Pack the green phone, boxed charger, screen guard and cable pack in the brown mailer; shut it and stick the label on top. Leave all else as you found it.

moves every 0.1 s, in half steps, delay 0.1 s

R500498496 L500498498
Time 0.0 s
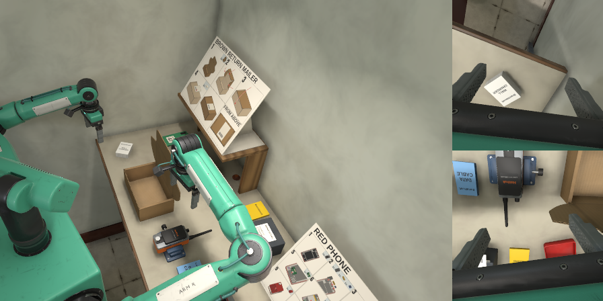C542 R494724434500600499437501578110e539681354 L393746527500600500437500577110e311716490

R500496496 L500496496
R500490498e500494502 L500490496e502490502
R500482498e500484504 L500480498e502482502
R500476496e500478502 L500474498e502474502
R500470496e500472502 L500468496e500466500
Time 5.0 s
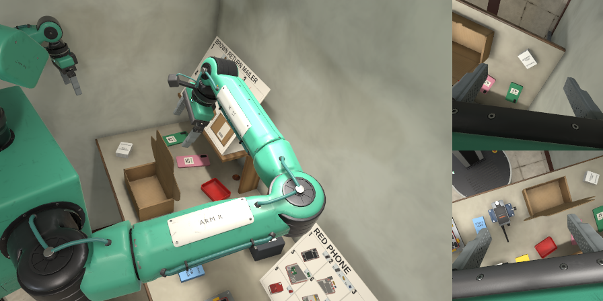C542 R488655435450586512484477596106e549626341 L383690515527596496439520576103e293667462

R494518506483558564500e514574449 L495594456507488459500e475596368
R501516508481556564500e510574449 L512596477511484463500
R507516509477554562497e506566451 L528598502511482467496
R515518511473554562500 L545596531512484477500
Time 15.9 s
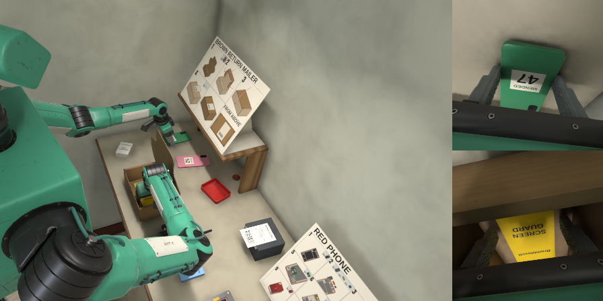C542 R460772469486595527411499455085e503702369 L467773562526596515452499588071e390699487

R495420492 L435448459496522504500
R491410485500496496500e531468508 L422450452494530506500
R482416471499488492500 L416456448494534506500
R473454442499470486500 L414460447492536507500
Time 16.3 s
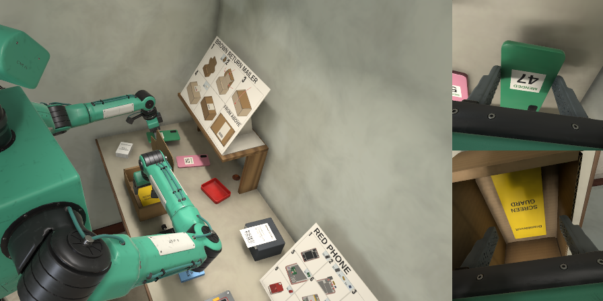C542 R457754465487595527413502451085e509697369 L451762552523597507472500596071e367700488

R473492414496454480500 L411464445492536507500
R500504402496446480500 L413466441492538505500
R534502401495446484500 L415466437492542505500
R559498407495450488500e568462446 L424466428492546503500
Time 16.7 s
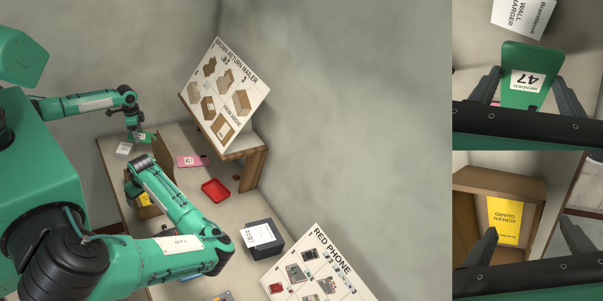C542 R458753446492597521438512422085e520693361 L432755540519598496501504600071e346694487

R570496416493452492497 L437470417490550501500
R576494422494456494500 L458474405492552497500
R578492426496458496500 L482478397493554492500
R579490428496460498500 L508482395495552490500
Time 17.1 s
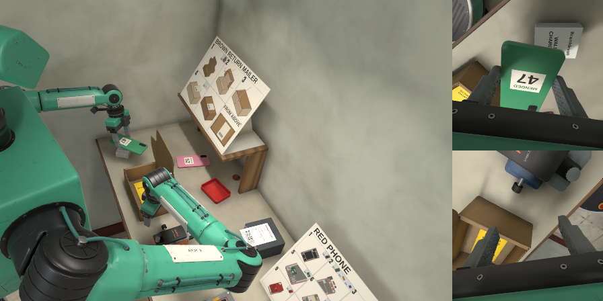C542 R474751429491598515469512406082e534683347 L423750520517597484540508591071e331687486

R581490429494462500500 L530488397495548490500
R583496429494460500500 L546494402497544488500
R581502431494460500497 L557498409499538488500
R579510432494458502500e527460438 L563500413499536488500
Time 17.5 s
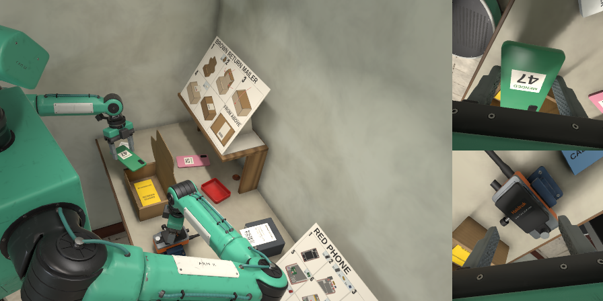C542 R492751413487599508499508400082e543674330 L432749498518596476569505573071e333690484

R579518434494458504500 L563500415499536488500
R573530436490458505500 L566500419501534490500
R566540443489460507500 L565500429504532494500
R549542458491470507500 L555500454502524498500
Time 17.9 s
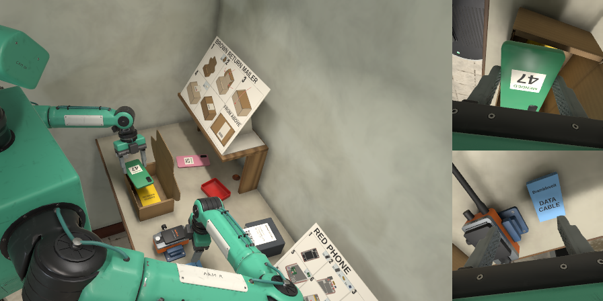C542 R510759399481598495533502405079e547669320 L448750480516595473587499550071e345699483

R530536474494480504500 L542502477502516502500
R513520487496490502500 L521500490502508504500
hold
L498496498
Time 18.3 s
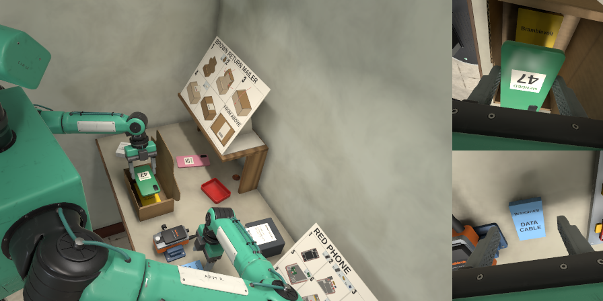C542 R513763397480598492539500408079e546670319 L453750478513595473589501545071e353701483

hold
R500498498
hold
L500498500
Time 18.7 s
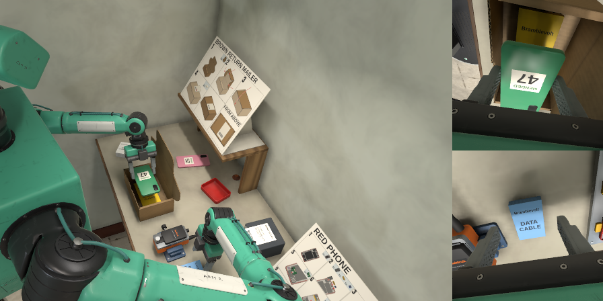C542 R513762396480598492539500408079e546670319 L453750478513595473589500545071e353701483

L498500500
hold
hold
hold
R487514491500500500497 L502516502498502498500
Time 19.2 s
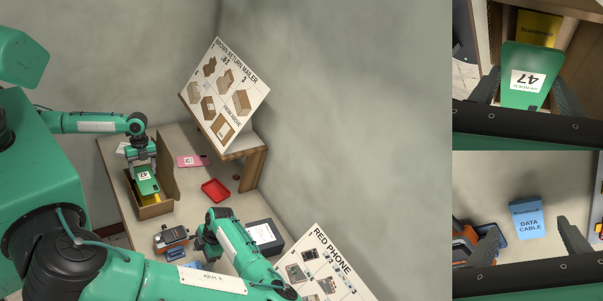C542 R513762396480598492539500408079e546670319 L453751478513595473589500545071e353701483

R475532486500500498500 L504536504
R473544486502500498497 L504556504
R475546488 L504566504
R481540489 L502560500
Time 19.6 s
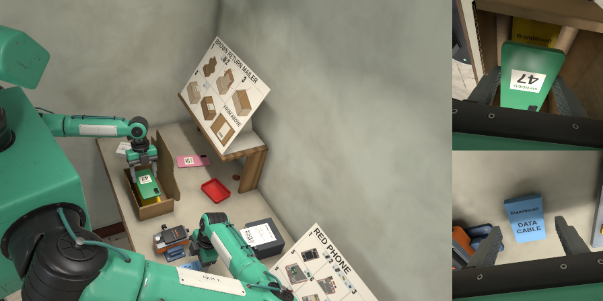C542 R508771394481598492539500408074e544676319 L454763480513595472590501544071e355705481

R490528495e495512510 L500548498
R496514496 L498536498
R498504498500500500468 L500526498500502498512
hold
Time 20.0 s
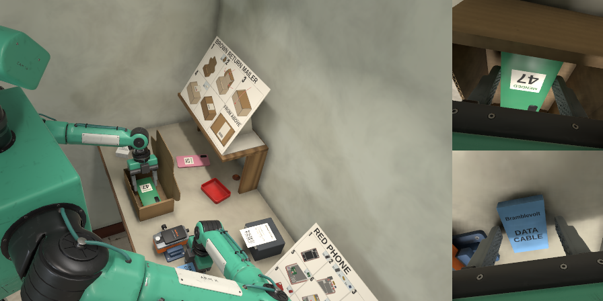C542 R506776393481598492539500408063e543677320 L454772480514595472590500544071e356707478

R500498498 L500500498
hold
R500494498 L498496498
R500480502500502500500 L498482498
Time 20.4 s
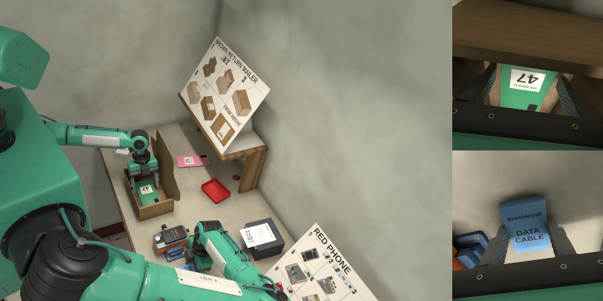C542 R506776393481598492539500408052e543677320 L454773480514595472590500544083e356707478

R501460508500506498500 L498462498
R493438517500514496500 L498436498
R484422529500524494500 L492420499
R471418540499536492500 L470422500502504498500
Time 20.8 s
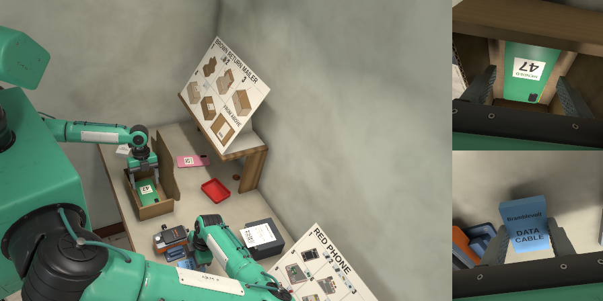C542 R506765396482598494531499405052e545673321 L454762480514595472590499544083e353703482

R460422549499544492500 L446438504503510492500
R448434558499546492500e496492554 L423472516507518489500
R439450567501548492500e489502569 L414500535511522487500
R433468571502548494500e480514576 L433506564511518491500
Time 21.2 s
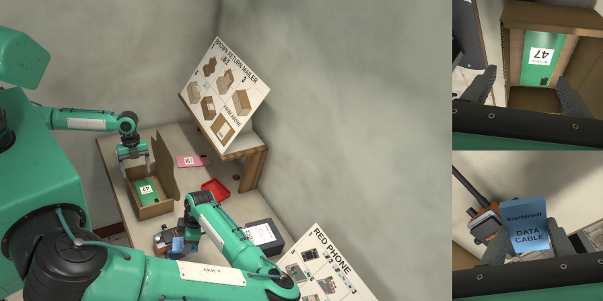C542 R496749408487599498498498400052e544671332 L441752483517595475594492534083e336692484

R431482572502548498500 L459502590512514497497
R432492574502546498500 L476500602514514503497
R429500572502542498500 L480502604516516505500
R427506572504542500500 L474506604519520509500
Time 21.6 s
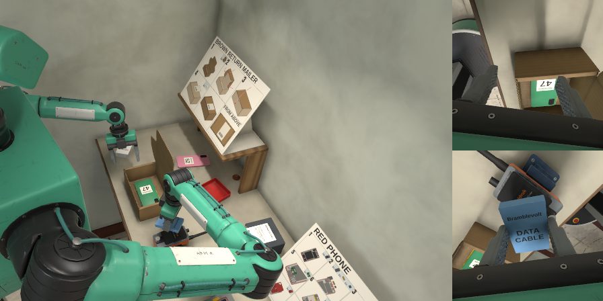C542 R481746425490599503462499407052e536678350 L432753503516597482597488522080e334686488

R427508572504542500500 L468508603521524510500
R432510574504544500500 L468510597519528511500
R438508579506546502500e439526569 L467512591517528513500
R450510584508548505500e440522559 L474512572515524511500
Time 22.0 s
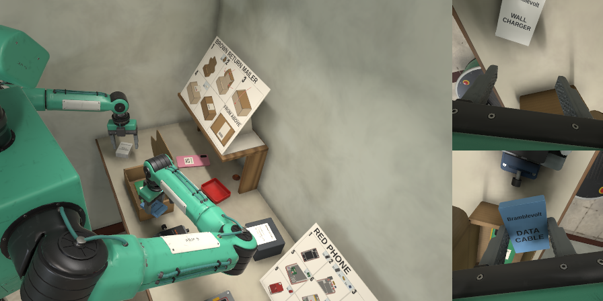C542 R465749442492599508434500425052e523685366 L425756526506600494600494501080e339683492

R467508585511550507500 L482508550511518509500
R489504567511542507500 L490502525506510506500
R506502546508530505500
R510500521506516504500
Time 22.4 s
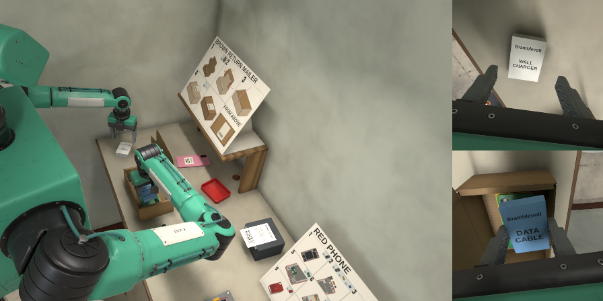C542 R460751460491598517413500451052e514689372 L421758536500600499599500489080e341683493

L500498496
hold
hold
R506516500 L496516498500498500497
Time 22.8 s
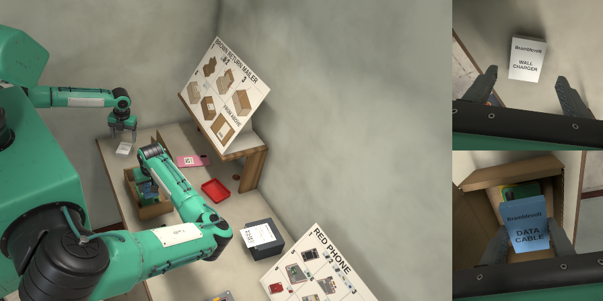C542 R460751461491598519411500455052e514689372 L421758536500600500599500489080e341683493

R510534501 L494538500
R510552501500502500500 L496550500502498500497
R506562502 L498550498
R504556498 L498540498
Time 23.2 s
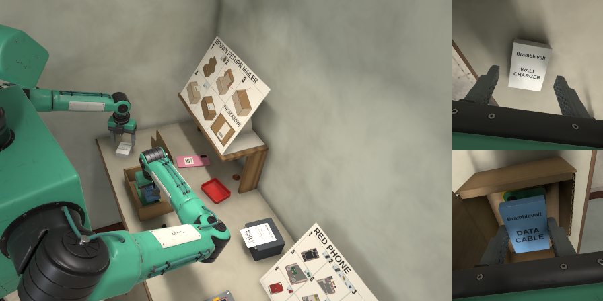C542 R462760462491598518410500456052e511693371 L420767536500600500600500491076e343687491

R502542498 L498528498
R500530498 L500512496
R500522496500500500513 L500502498500500500468
R500510496
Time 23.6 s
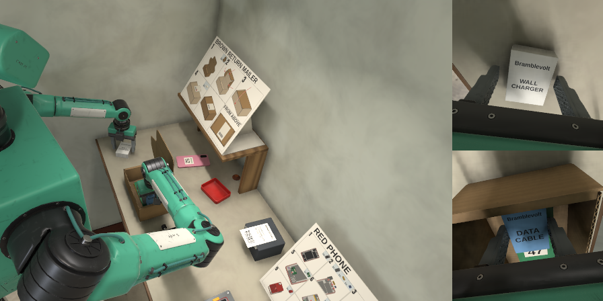C542 R463770462491598519410500456052e508696371 L420773536500600500600500491066e344689490

hold
R500498498
R500496498 L500494496
R500482498 L501478492
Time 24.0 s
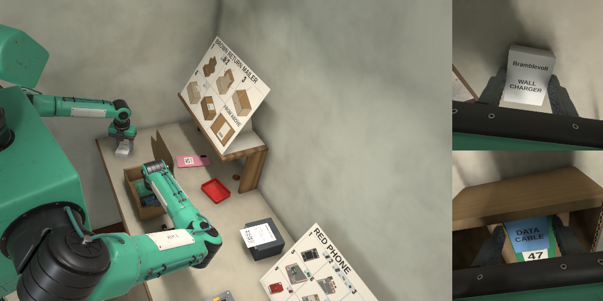C542 R463770462491598518410500456065e508697371 L420772536500600500600500491055e344689490

R500464498e515482507 L505458484500498500500
R498438496 L515442459500492500500
R489422493502502500500 L525438434500488500500
R467430485508512499500 L531446415502486500500e492502495
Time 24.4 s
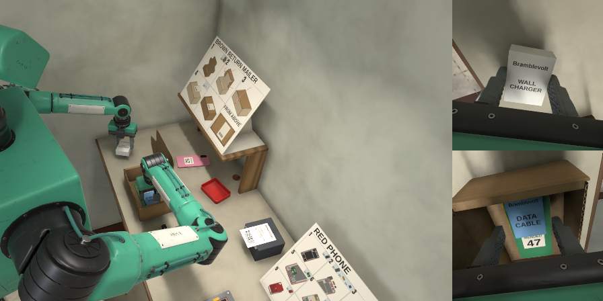C542 R462758462491598519410501457065e512692371 L424762528500600500600500496055e340685491

R444452474514526499500 L537456405502484500500e501514490
R435474469520540502500 L538460403500482500500
R447484468525550508500 L540464403500480498500
R482474469524554518500 L545466404502476496500
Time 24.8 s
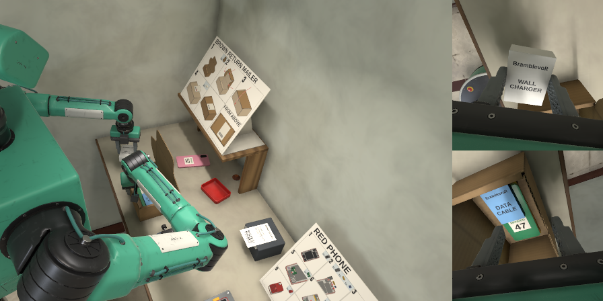C542 R450751456497594535401503484065e511698366 L432753507501600502599499510055e341689489

R516458471520556528503 L549468404504474494500
R536448473517554535500 L553472408502470496500
R546444476513552539508 L556478417498466498500
R554440478511550541500e518520426 L552490444494468502500
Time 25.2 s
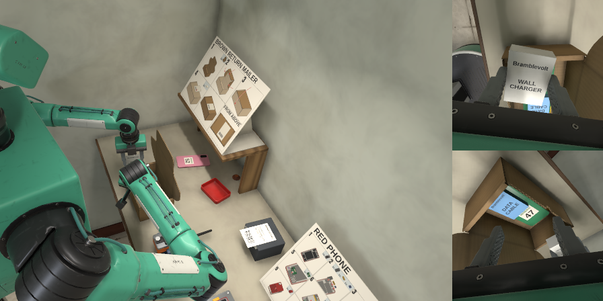C542 R456740451492587549406477525073e513707349 L444747488504600503594495533055e349697485

R558436477511550543506e518516428 L544500468492474507500
R563434479510548545500 L527500486494486506500
R563436479506546548505 L508498495498496502500
R561438483504544550500
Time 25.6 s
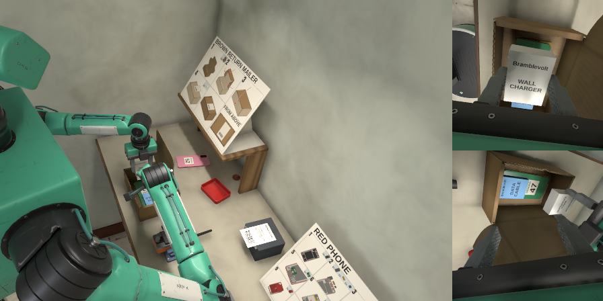C542 R470726446483579559435446553084e516710334 L450747484500600499590500545055e358702484

R557442487504542550505
R554448492504542552500
R550456498502540552504
R541468509498536554500
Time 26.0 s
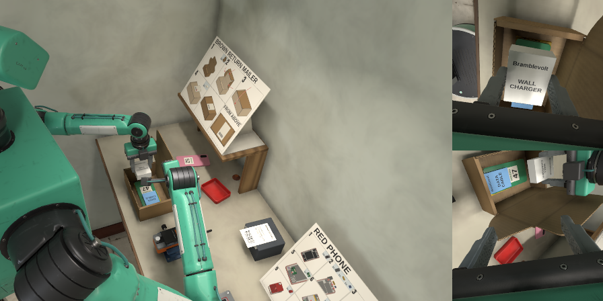C542 R482714445473569567480428566093e514713325 L450747484500600499590500544055e357702484

R532480520498532552500e480514500
R516494527497524542500
R502508528498516530500
R497508516499508516500
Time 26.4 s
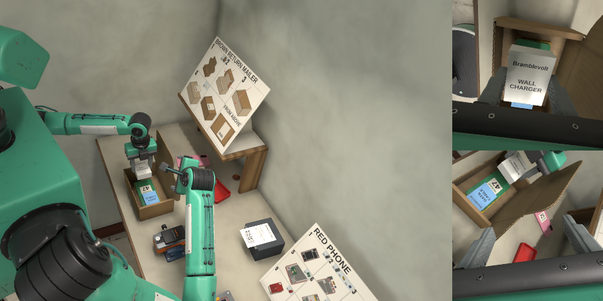C542 R487713451465560571518429568093e509717326 L450747484500600500590500544055e357702484

hold
hold
hold
R500498498
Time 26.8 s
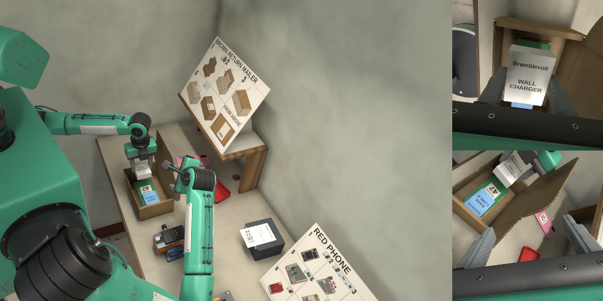C542 R487713451464560572520430568093e508717327 L450747484500600500590500544055e357702484

hold
R498502504 L502506498
R493510515 L506524500502498500500
R488518527 L506542502
R481526536 L506558504
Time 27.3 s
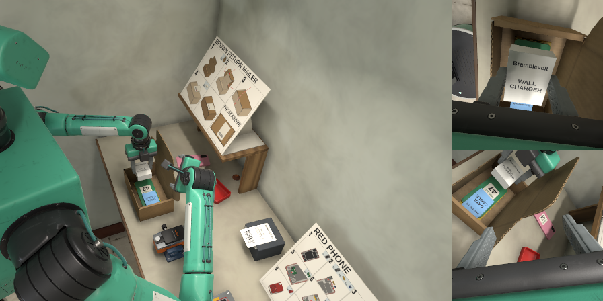C542 R486715454464560572520430568093e507718330 L451751484500600500589500545055e358704482

R481528534 L504562502
R484522527502500500500 L502552498
R489514515 L500538498
L500528498e505514488
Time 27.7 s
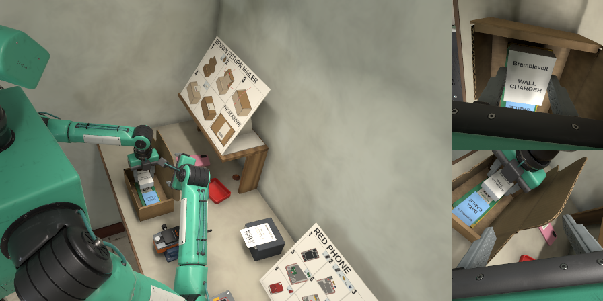C542 R482721462464560572519429568093e503719334 L452764485500600500589500545055e359707480

R500500498 L500518496500500500512
hold
hold
hold
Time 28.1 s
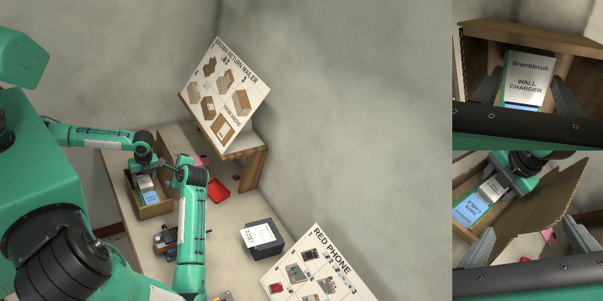C542 R482722462464559572519429568093e503719335 L452768485500600500589500545067e359708478

L498490498
L498476498
L498456496
L498434494
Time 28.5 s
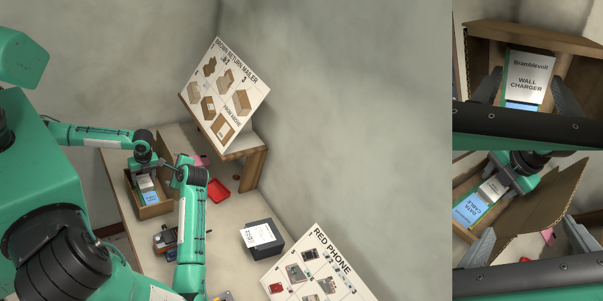C542 R482722462464559572519429568093e503719335 L452764485500600500589500545067e358707480

L481442487502488496500
L456474471505468490500
L439506459507452483500
R498496496 L439526459505444482500
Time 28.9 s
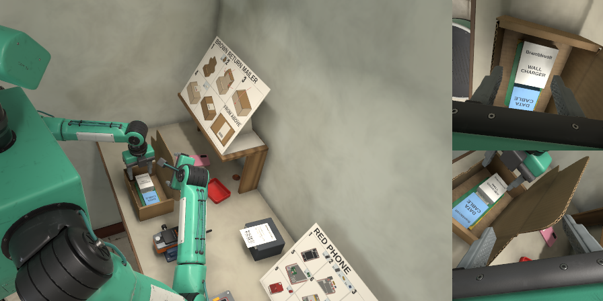C542 R482722462464559572519429568093e503719335 L445756481506600503580494559067e346705477

L453532468503440482503e427516444
L474522478501440482500e451522442
L491508485497440484505
L502496494493438487500
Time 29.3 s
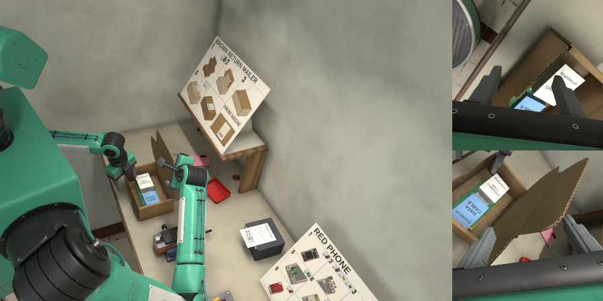C542 R482721462464559572519429568093e503719335 L436761475517598510544484588075e334709465

L508486497491438489505
L510478497491440489500
L509470491491440487505
L509460487491440487500
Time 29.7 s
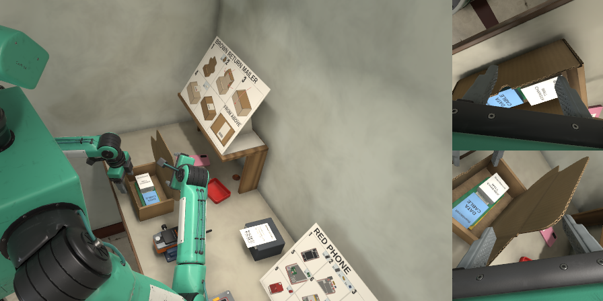C542 R482721462464559572519429568093e503719335 L438758474522597512497489599085e335716455

L507472485489444487505e518536442
L507496485489454489500
L505518488493468492500
L504526494498484496500
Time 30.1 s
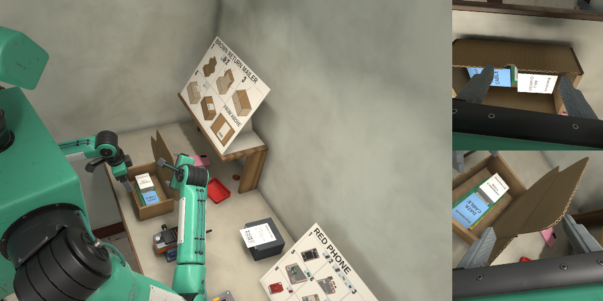C542 R482721462464559572519429568093e503719335 L440755472526596513458499591090e337723443

L500522498
hold
L498506498
hold
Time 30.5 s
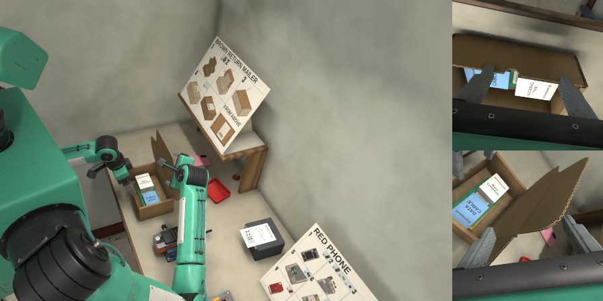C542 R482721462464559572519429568093e503719335 L440758472527595514454500589090e337723442

hold
R496498496509490485495 L500508498500500500500
R491498493520482470491
R491498493523480464500
R492500495521480462497
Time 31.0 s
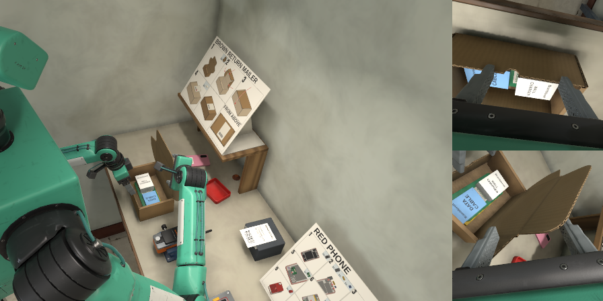C542 R481721461466558575503421562084e505719332 L440758472527595514454500589090e337723442

R492502495521480462500
R489504493519480460495
R489508493517480459500
R491510493515482457493
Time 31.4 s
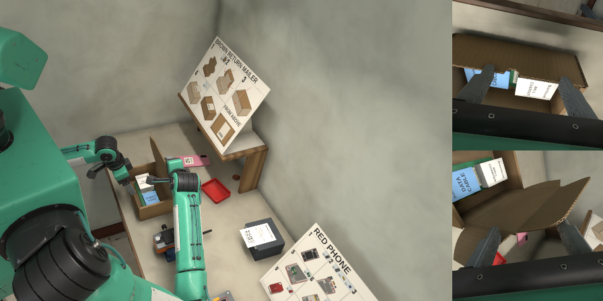C542 R478722460472555578470417547077e508717329 L440758472527595514454500589090e337723442

R491514491510482455500
R493516491505480456493e524482500
R495518490493480458500e533472517
R499518492481480461495
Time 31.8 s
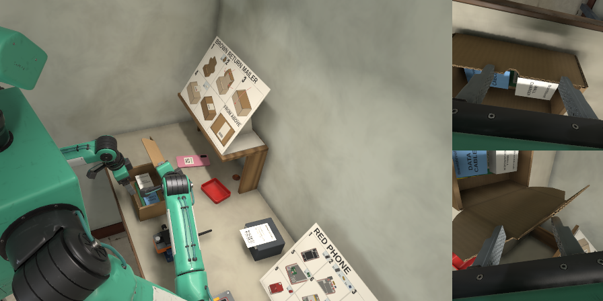C542 R476725458479559578439429536063e512714330 L440758472527595514454500589090e337723442

R501518492471482466500
R503514492464484471500
R503508492454490476500
R502502494446498480500
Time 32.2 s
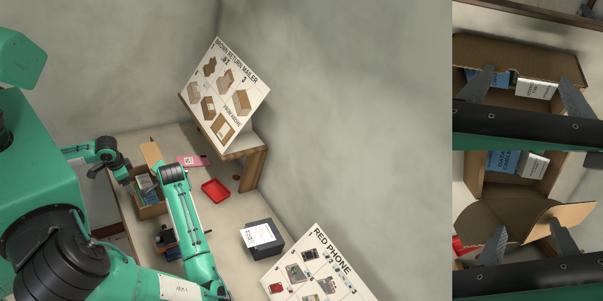C542 R476728457485579560421455540059e518705344 L440758472527595514454500589090e337723442

R502498494448508480500
R499496492452514474500
R499494490457520467500
R499494490467518462512e476458582 L500504498
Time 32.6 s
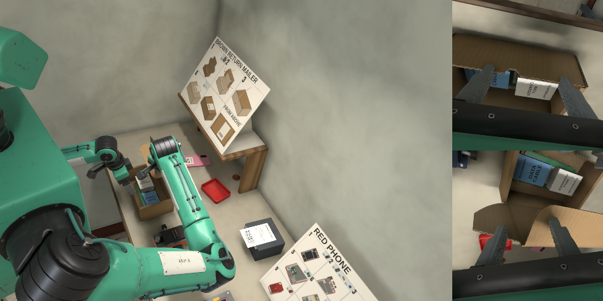C542 R476727456504596527419487557059e515696364 L440758472527595514454500589090e337723441

R506496494479500468500 L500486500500502502500
R514496499492478477512 L500462504500506502500
R520500502501460486500 L503434516496520504500
R522502504508452495506 L504418526492532505503
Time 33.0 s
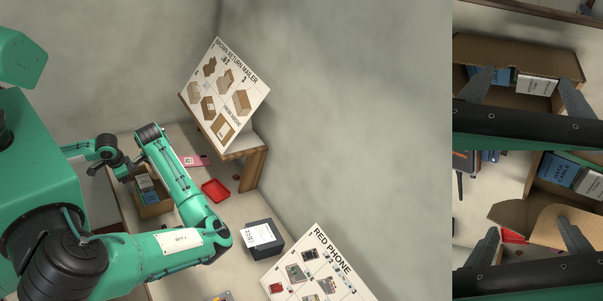C542 R477727456523596517415511551083e516689370 L440752473527596512458500591090e338721447

R519510507511458511500 L507416540490544505500
R514516505512468523505 L508420548488554505500
R510524503513480533500 L508426554486560503500
R506526500511488537500 L512432555486560499500e526434598
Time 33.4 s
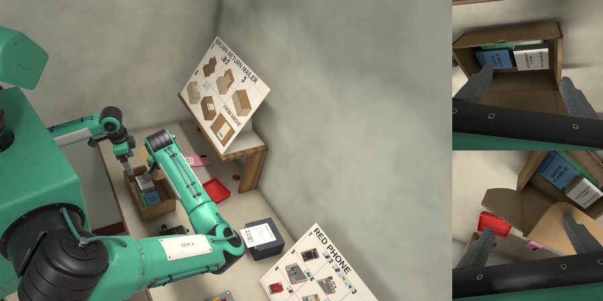C542 R481729458505595530403498525095e523691359 L442734482524597495492507599093e344712468

R504516498508494525500 L523436556486558495500e526422600
R502506496 L533438558485552493500e539426589
L550452554490536495503e558440574
L568474547494522494500e574466548
